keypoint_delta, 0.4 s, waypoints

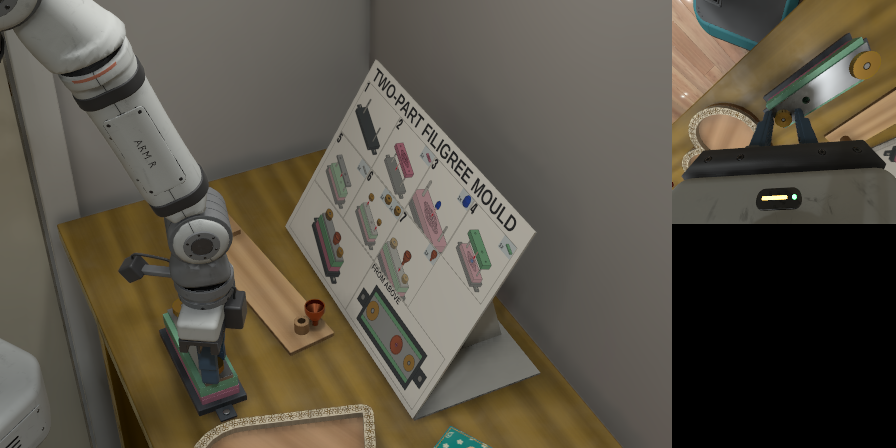R -156 1029 952, 1 100 0, 11 0 99, 30. Base. Camera 1093, 0 65 76, 100 0 0

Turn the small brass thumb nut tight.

R499499500543501516458501484 B500500500
